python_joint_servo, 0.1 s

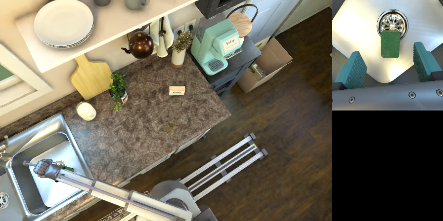R joints -38 173 164 5 -73 164, 661 504 960, 18 25 -95, 80 -60 0, 76. Torso joints 664. Base. Camera 257 -9 2326, 23 -20 -95, -54 -84 4
arm.servo_j([-0.670, 0.173, 0.164, 0.086, -1.267, 2.866])
arm.gripper.move(0.076)
torso.move(0.664)
base.move(0.000, 0.000, 0.000)

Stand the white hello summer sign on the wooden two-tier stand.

arm.servo_j([-0.670, 0.173, 0.164, 0.087, -1.267, 2.866])
